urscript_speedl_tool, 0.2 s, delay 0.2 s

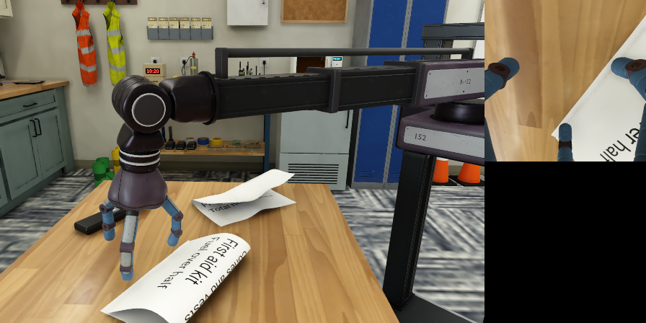R -175 324 525, -13 99 7, 88 14 -45, 108, tips 0 -62 147, 54 31 147, -54 31 147. Camera 1260, 0 31 95, 100 -1 0

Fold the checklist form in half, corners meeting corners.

speedl(in_tool([0.000, 0.000, 0.000, 0.00, 0.00, 0.00]), a=5)
rq_move(60)
set_thumb([0.000, 0.000, 0.000])
set_index([0.000, 0.000, 0.000])
set_middle([0.000, 0.000, 0.000])
